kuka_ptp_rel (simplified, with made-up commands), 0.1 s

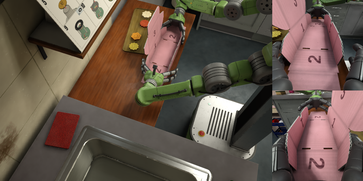R joints 16 11 26 42 115 -129 31, 516 -85 850, -2 95 -30, 100 2 0, 124, tips 19 -70 148, 18 70 146, -18 65 147, -18 -68 147. L joints 23 6 50 14 112 -129 21, 506 134 850, 2 -95 -31, -100 -2 1, 126, tips 18 89 137, 18 -89 137, -18 -89 137, -18 89 137. Torso joints 710. Base. Camera 342 874 1831, 19 -49 -85, -93 -37 0

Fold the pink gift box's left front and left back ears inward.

R: PTP_REL {A1 -0.01, A2 0.08, A3 -0.06, A4 -0.06, A5 -0.03, A6 0.03, A7 -0.04}
R: GRIP(109.1)
L: PTP_REL {A1 -0.28, A2 2.09, A3 -1.80, A4 -0.63, A5 0.29, A6 -0.16, A7 -0.71}
